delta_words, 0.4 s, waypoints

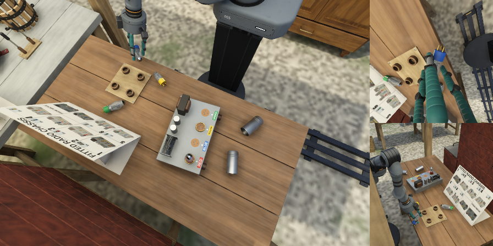R -275 754 600, -22 95 -21, 20 26 95, 52. Base. Camera 820, -4 95 30, 100 4 0

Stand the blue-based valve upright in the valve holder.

R right 3 up 33 near 30 tipnear 26 cw 6 tipleft 1 close 12
